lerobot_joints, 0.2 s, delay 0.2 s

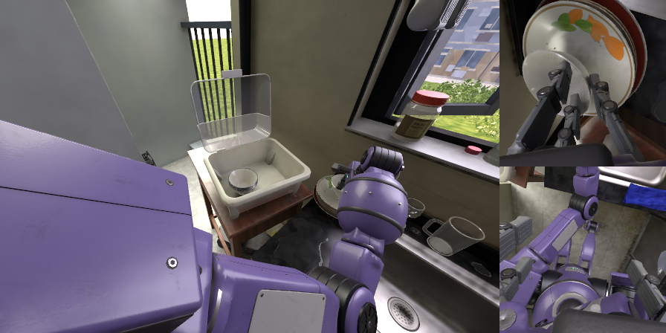R joints 162 57 -68 104 -40 107 -85, 338 16 557, 0 0 -100, 0 -100 0, 128. L joints 82 -17 43 83 135 87 98, 743 141 67, 38 19 -91, -81 -40 -42, 21. Torso joints 385. Camera 174 63 560, 52 57 -64, 74 -67 0
{"right_j1.pos": 161.8, "right_j2.pos": 56.5, "right_j3.pos": -68.4, "right_j4.pos": 103.6, "right_j5.pos": -39.8, "right_j6.pos": 106.8, "right_j7.pos": -85.0, "right_grip.pos": 100, "left_j1.pos": 82.4, "left_j2.pos": -17.3, "left_j3.pos": 43.1, "left_j4.pos": 83.2, "left_j5.pos": 134.9, "left_j6.pos": 87.4, "left_j7.pos": 98.1, "left_grip.pos": 17, "t1.pos": 385.4}

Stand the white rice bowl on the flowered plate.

{"right_j1.pos": 161.8, "right_j2.pos": 56.5, "right_j3.pos": -68.4, "right_j4.pos": 103.7, "right_j5.pos": -39.7, "right_j6.pos": 106.8, "right_j7.pos": -85.0, "right_grip.pos": 100, "left_j1.pos": 80.3, "left_j2.pos": -17.7, "left_j3.pos": 43.6, "left_j4.pos": 81.5, "left_j5.pos": 135.4, "left_j6.pos": 83.7, "left_j7.pos": 99.1, "left_grip.pos": 0, "t1.pos": 385.4}
